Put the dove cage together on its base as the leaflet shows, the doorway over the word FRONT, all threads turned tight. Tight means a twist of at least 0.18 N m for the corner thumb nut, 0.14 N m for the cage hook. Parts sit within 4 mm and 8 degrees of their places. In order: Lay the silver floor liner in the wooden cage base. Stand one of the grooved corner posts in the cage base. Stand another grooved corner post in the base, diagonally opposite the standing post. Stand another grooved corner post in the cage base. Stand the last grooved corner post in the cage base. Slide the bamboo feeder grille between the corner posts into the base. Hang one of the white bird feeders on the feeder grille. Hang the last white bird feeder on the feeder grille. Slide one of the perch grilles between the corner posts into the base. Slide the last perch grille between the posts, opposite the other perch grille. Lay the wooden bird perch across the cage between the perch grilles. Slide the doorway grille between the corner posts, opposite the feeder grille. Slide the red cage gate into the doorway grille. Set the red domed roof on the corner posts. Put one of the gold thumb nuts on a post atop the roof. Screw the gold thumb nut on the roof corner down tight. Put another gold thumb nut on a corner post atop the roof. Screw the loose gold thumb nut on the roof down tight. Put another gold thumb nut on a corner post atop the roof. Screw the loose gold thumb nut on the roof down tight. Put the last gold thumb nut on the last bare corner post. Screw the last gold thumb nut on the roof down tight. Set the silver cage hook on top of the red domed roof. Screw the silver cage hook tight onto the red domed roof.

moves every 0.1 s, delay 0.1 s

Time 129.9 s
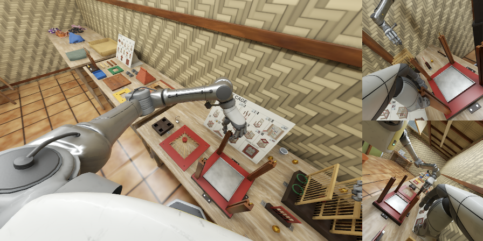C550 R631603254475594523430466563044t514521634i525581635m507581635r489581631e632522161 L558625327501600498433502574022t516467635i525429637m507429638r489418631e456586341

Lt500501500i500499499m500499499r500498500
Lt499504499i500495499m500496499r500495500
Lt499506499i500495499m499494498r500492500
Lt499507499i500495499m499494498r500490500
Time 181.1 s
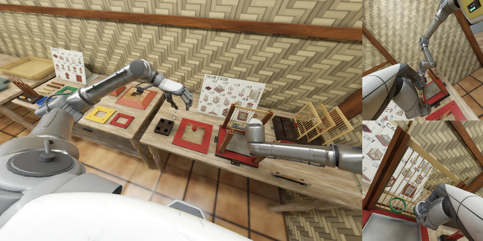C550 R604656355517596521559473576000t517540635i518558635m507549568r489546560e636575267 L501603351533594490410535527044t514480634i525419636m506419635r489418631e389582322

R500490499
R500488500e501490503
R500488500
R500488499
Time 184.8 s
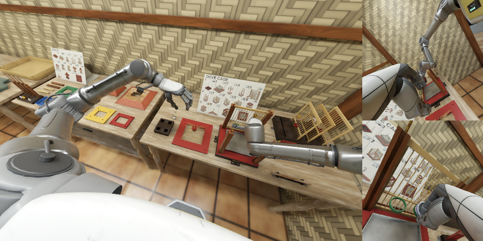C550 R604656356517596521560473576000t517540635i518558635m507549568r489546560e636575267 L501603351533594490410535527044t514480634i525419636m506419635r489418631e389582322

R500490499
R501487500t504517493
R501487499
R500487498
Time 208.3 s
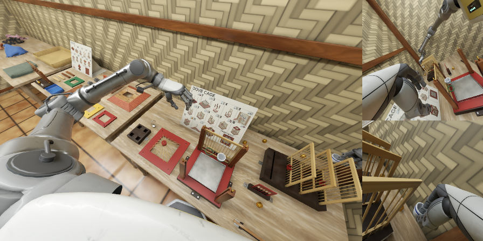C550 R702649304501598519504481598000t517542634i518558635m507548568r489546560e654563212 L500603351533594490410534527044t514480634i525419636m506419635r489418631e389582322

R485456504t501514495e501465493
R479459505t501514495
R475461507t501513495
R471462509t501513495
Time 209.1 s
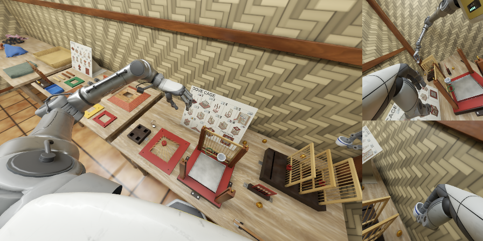C550 R682617310501598519504481598000t517542634i518558635m507548568r489546560e653534203 L500603351533594490410534527044t514480634i525419636m506419635r489418631e389582322

R479481506t501513496
R486489504t501513496
R494495501t501513496
Rt501514495
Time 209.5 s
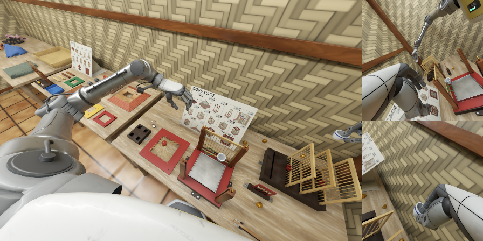C550 R674610313501598519504481598000t517542634i518558635m507548568r489546560e652530201 L500603351533594490410534527044t514480634i525419636m506419635r489418631e389582322

Rt501514495
Rt501513495
Rt501513495 B498501499
Rt501513495 B492504497
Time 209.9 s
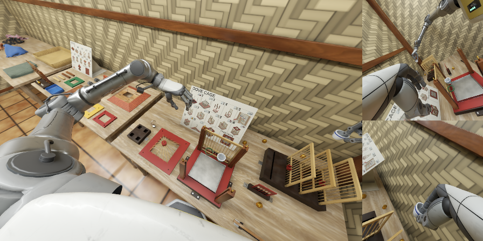C550 R674610313501598519504481598000t517542634i518558635m507548568r489546560e651530200 L500603351533594490410534527044t514480634i525419636m506419635r489418631e389582322

Rt501513495 B484509494
Rt501513495 B476514490
Rt501513495 B468518487
Rt501513496 B461522485
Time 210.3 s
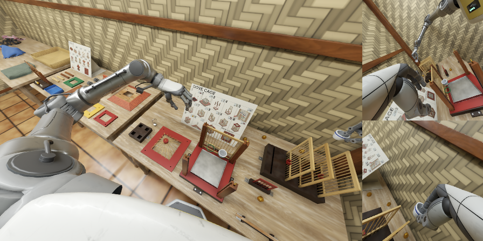C550 R674610312501598519504481598000t517542634i518558635m507548568r489546560e652530201 L500603350533594490410534527044t514480634i525419636m506419635r489418631e388582321

Rt501513496 B455525482
Rt501513495 B449529480
Rt501514495 B446531478
Rt501513495 B443533477
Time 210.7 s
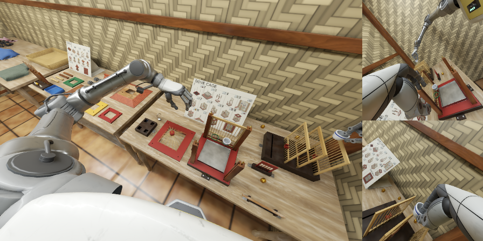C550 R674610312501598519504481598000t517542634i518558635m507548568r489546560e653530203 L500603351533594490410534527044t514480634i525419636m506419635r489418631e389582323

Rt501513495 B441534476
Rt501513495 B441534476
Rt501513495 B442533477
Rt501513496 B443532478
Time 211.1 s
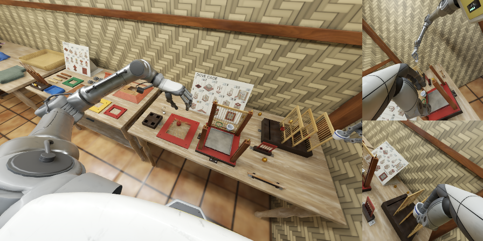C550 R674610313501598519504481598000t517542634i518558635m507548568r489546560e654530205 L500603351533594490410534527044t514480634i525419636m506419635r489418631e390582324

Rt501513496 B447531478
R499499500t501513495 B451528480
Rt501514495 B456525483
Rt501513495 B462521485
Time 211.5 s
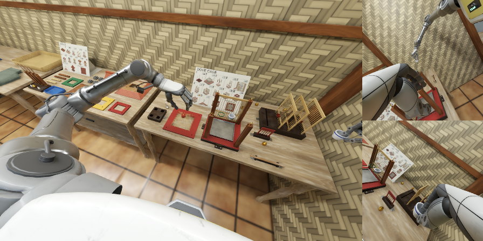C550 R675610313501598519504481598000t517542634i518558635m507548568r489546560e654531204 L501603352533594490410534527044t514480634i525419636m506419635r489418631e391582324

Rt501513495 B470517488
Rt501513495 B478512491
Rt501513495 B486508494
Rt501513496
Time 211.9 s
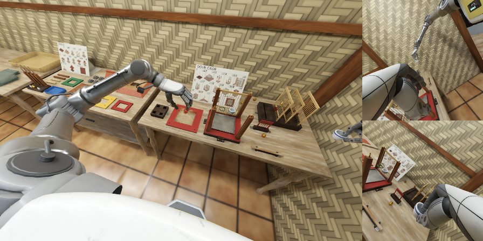C550 R675610313501598519504481598000t517542634i518558635m507548568r489546560e653531203 L501603352533594490410535527044t514480634i525419636m506419635r489418631e390583323

Rt501513496
Rt501513495
Rt501514495
Rt501513495
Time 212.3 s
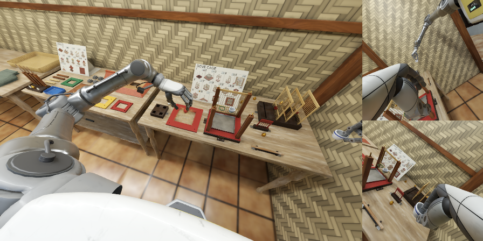C550 R674611313501598519504481598000t517542634i518558635m507548568r489546560e651531200 L500603351533594490410534527044t514480634i525419636m506419635r489418631e389582321

Rt501513495
Rt501513495
Rt501513495
Rt501513496
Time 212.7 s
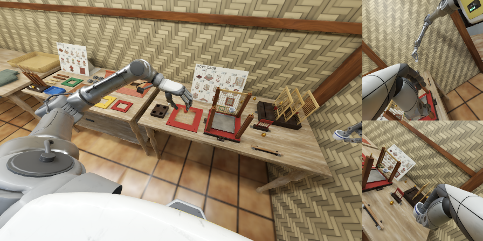C550 R674610313501598519504481598000t517542634i518558635m507548568r489546560e652530201 L500603351533594490410534527044t514480634i525419636m506419635r489418631e389582322

Rt501513496
R498496499t501513495
R498487499t501514495
R497478500t501513495
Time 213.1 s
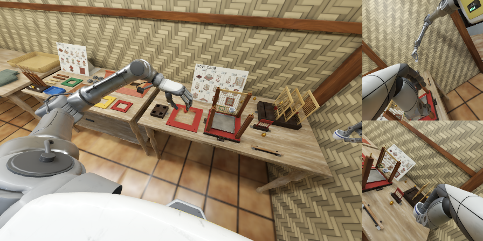C550 R674608313501598519504481598000t517542634i518558635m507548568r489546560e651530200 L500603351533594490410534527044t514480634i525419636m506419635r489418631e389582322

R488479507t501513495
R478486516t501513495
R468498525501499500500t501513495
R461508531t501513496
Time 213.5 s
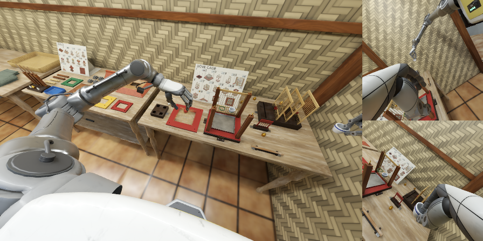C550 R668602318501598519504481598000t517542634i518558635m507548568r489546560e651529201 L500603351533594490410534527044t514480634i525419636m506419635r489418631e389582322

R458512533501499500500t501513496
R458512532502499500500t501513495
R458512531502499500500t501514495
R458512532t501513495
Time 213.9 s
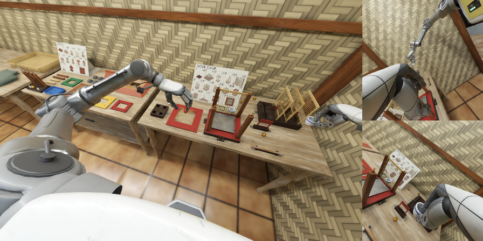C550 R651608332501598520503480598000t517542634i518558635m507548568r489546560e654538210 L500603351533594490410534527044t514480634i525419636m506419635r489418631e389582322

R458512532502499500500t501513495
R458512532t501513495e499530538
R458512532501499500500t501513495
R458511533501499500500t501513496
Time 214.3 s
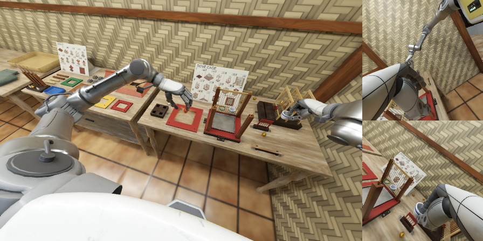C550 R630613348500598522501478598000t517542634i518558635m507548568r489546560e654553228 L500602351533594490410534527044t514480634i525419636m506419635r489418631e389582322

R458511532502499500500t501513496
R459512531t501513496
R459512531501499500500t501514495
R459511532502499500500t501514495
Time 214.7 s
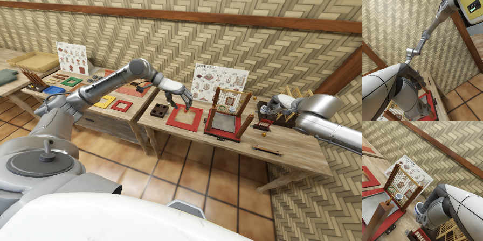C550 R615619361500597523500477597000t517542634i518558635m507548568r489546560e650563241 L500602351533594490410534527044t514480634i525419636m506419635r489418631e389582322

R459512532502499499500t501513495e477524541
R458512532t501513495e474521542
R459512532502499500500t501513495e472521540
R460513531t501513495
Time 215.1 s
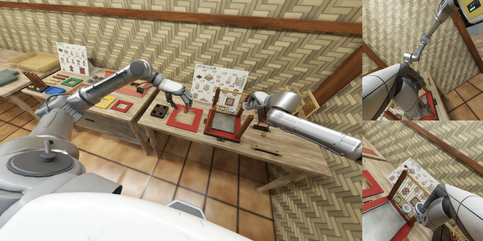C550 R597625376500597524499476597000t517542634i518558635m507548568r489546560e641574258 L500603351533594490410534527044t514480634i525419636m506419635r489418631e389582321

R460512531501499500500t501513495
R460512531502499500500t501513495
R465517527t501513496
R473523521t501513496
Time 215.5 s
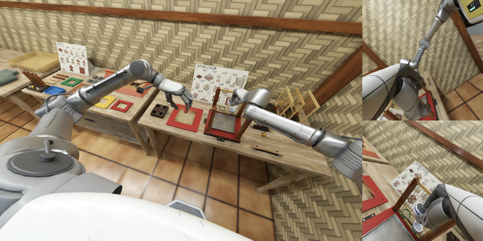C550 R579631390499597525497475597000t517542634i518558635m507548568r489546560e628583274 L500603351533594490410534527044t514480634i525419636m506419635r489418631e389582321

R486526513501499499500t501513495
R498527506t501514495e485514505
R505524506501500500500t501513495e488511504
R506519509t501513495
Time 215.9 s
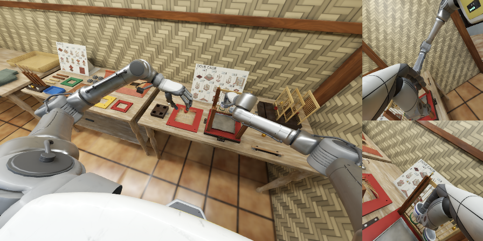C550 R574643396500597526496474597000t517542634i518558635m507548568r489546560e618590280 L500603351533594490410535527044t514480634i525419636m506419635r489418631e389582321

R505515511t501513495
R505512510t501513495
R503506506t501513496
Rt501513496
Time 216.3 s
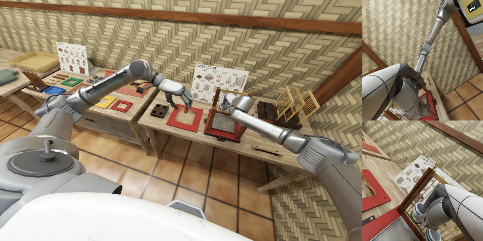C550 R576649401499597526497474597000t517542634i518558635m507548568r489546560e613593282 L500603351533594490410535527044t514480634i525419636m506419635r489418631e389582321

Rt501513495
Rt501514495
R501499498t501513495
Rt501513495
Rt501513495
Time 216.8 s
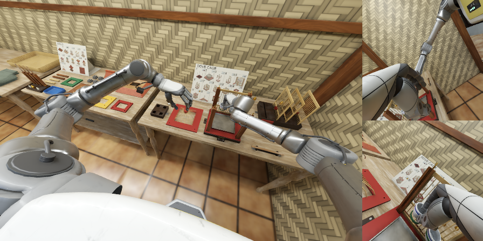C550 R576650401499597526497474596000t517542634i518558635m507548568r489546560e612593282 L500603351533594490410535527044t514480634i525419636m506419635r489418631e389582321

Rt501513495
Rt500513496
Rt500513496
Rt501513495
Rt501514495
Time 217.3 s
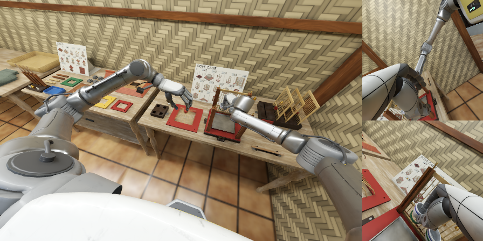C550 R576649401499597526497474596000t517542634i518558635m507548568r489546560e612593282 L500603351533594490410535527044t514480634i525419636m506419635r489418631e389582321

Rt501513495
Rt500513495
Rt500513495
R501499498t500513495
Rt500513495
Rt500513496
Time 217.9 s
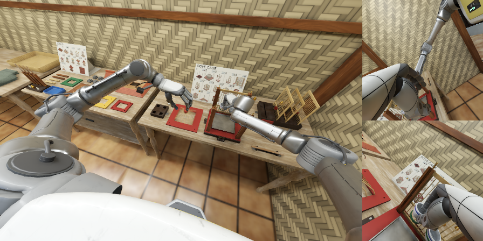C550 R576650401499597526497474596000t517542634i518558635m507548568r489546560e612593282 L500603351533594490410535527044t514480634i525419636m506419635r489418631e389582321

Rt500513496
Rt500513495
R502499499t501514495
R503501500t501514495
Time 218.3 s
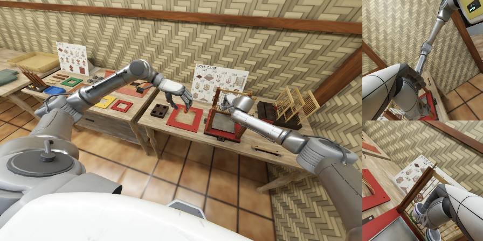C550 R576650401499597526497474596000t517542634i518558635m507548568r489546560e612593282 L500603351533594490410535527044t514480634i525419636m506419635r489418631e389582321

R503502501t500513495
R501503500t500513495
R501503499t500513495
R500502498t500513495
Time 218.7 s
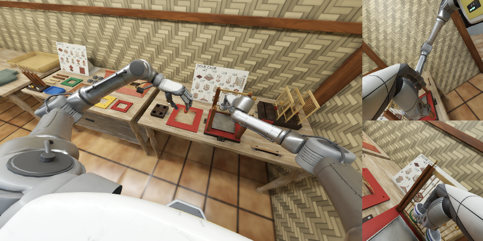C550 R577651401499597526497474596000t517542634i518558635m507548568r489546560e612594282 L500603351533594490410535527044t514480634i525419636m506419635r489418631e389582321

R500501498t500513495
R500501498t500513496
Rt500513496
R499500498t500513495
